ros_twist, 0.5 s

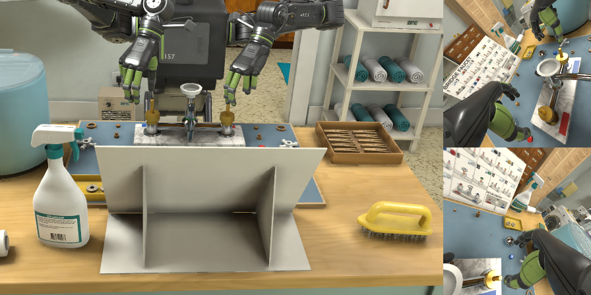R 525 -120 171, 0 0 -100, 87 -50 0, 69, tips 14 5 125, 24 89 125, 7 88 125, -10 41 65, -22 40 58. L 525 131 170, 0 -1 -100, -78 62 -1, 68, tips 15 -5 125, 24 -88 125, 7 -89 125, -10 -40 64, -21 -40 58. Base. Camera 1774 -72 744, -86 11 -50, 9 99 7

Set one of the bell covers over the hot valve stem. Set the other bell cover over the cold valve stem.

right_twist: {linear: {x: 0.153, y: -0.109, z: -0.084}, angular: {x: -0.01, y: -0.01, z: 0.63}}
right_gripper: {position: 0.068}
right_thumb: {thumb_x: 0.000, thumb_y: 0.000, thumb_z: 0.000}
right_index: {index_x: 0.000, index_y: 0.000, index_z: 0.000}
right_middle: {middle_x: 0.000, middle_y: 0.000, middle_z: 0.000}
right_ring: {ring_x: 0.000, ring_y: 0.000, ring_z: 0.000}
right_little: {little_x: 0.001, little_y: -0.001, little_z: 0.002}
left_twist: {linear: {x: 0.152, y: 0.108, z: -0.085}, angular: {x: 0.00, y: 0.00, z: 0.39}}
left_gripper: {position: 0.069}
left_thumb: {thumb_x: 0.000, thumb_y: 0.000, thumb_z: 0.000}
left_index: {index_x: 0.000, index_y: 0.000, index_z: 0.000}
left_middle: {middle_x: 0.000, middle_y: 0.000, middle_z: 0.000}
left_ring: {ring_x: 0.000, ring_y: 0.000, ring_z: 0.003}
left_little: {little_x: 0.001, little_y: 0.000, little_z: 0.002}
cmd_vel: {linear: {x: 0.000, y: 0.000}, angular: {z: 0.000}}
